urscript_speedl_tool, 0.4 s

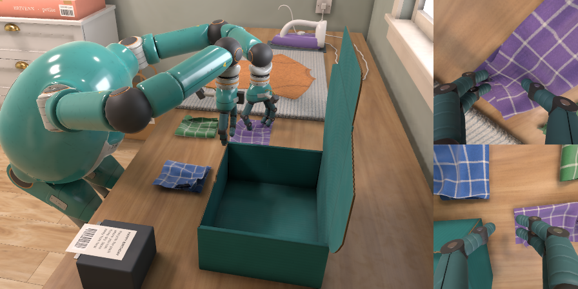R 24 528 903, 0 100 0, 22 0 98, 32, tips 0 -25 145, 12 24 147, -12 24 147. L 133 604 1106, 2 100 1, -85 2 -53, 49, tips 0 33 145, 12 -35 146, -12 -31 146. Base. Camera 1382, 0 53 85, 100 0 0

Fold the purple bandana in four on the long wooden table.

speedl(in_tool([0.000, 0.000, 0.000, 0.00, 0.00, 0.00]), a=5) # right
rq_move(190) # right
set_thumb([0.000, 0.000, 0.000]) # right
set_index([0.000, 0.000, 0.000]) # right
set_middle([0.000, 0.000, 0.000]) # right
speedl(in_tool([0.000, -0.011, -0.001, 0.00, 0.00, 0.00]), a=5) # left
rq_move(137) # left
set_thumb([0.000, 0.025, 0.003]) # left
set_index([0.000, -0.018, 0.001]) # left
set_middle([0.000, -0.025, 0.003]) # left
set_base([0.000, 0.000, 0.000])
